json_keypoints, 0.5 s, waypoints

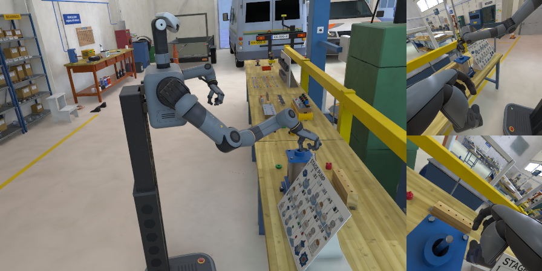R 714 -133 262, 6 -3 -100, 93 -36 7, 10, tips 17 28 108, 26 65 109, 6 44 75, -13 40 66. L 332 380 393, -33 -28 -90, -64 77 0, 10, tips 18 -28 108, 26 -65 109, 6 -44 74, -13 -40 67. Base. Camera 45 -1383 933, 11 92 -38, 99 -15 -7
{"right": {"points": [706.0, -130.1, 381.8, 699.8, -127.8, 261.1, 727.8, -138.6, 263.2], "thumb": [16.8, 27.8, 107.9], "index": [25.6, 65.1, 109.0], "middle": [5.6, 43.6, 74.5], "ring": [-13.1, 40.3, 66.2]}, "left": {"points": [371.4, 413.9, 501.0, 322.1, 392.0, 392.7, 341.5, 368.9, 392.8], "thumb": [17.7, -27.6, 108.0], "index": [25.6, -64.9, 109.0], "middle": [5.6, -43.6, 74.4], "ring": [-13.1, -40.5, 66.5]}, "base": [0.0, 0.0, 0.000]}

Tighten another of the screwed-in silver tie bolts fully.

{"right": {"points": [623.8, -114.1, 374.2, 617.7, -113.4, 253.5, 646.2, -120.8, 255.6], "thumb": [17.1, 27.2, 108.1], "index": [25.5, 64.7, 109.0], "middle": [5.6, 43.6, 74.2], "ring": [-13.2, 40.3, 66.3]}, "left": {"points": [370.7, 413.4, 501.4, 321.5, 391.6, 393.1, 340.9, 368.5, 393.1], "thumb": [18.0, -27.5, 108.0], "index": [26.1, -65.0, 109.0], "middle": [5.6, -43.7, 74.4], "ring": [-13.2, -40.4, 66.1]}, "base": [0.0, 0.0, -0.001]}
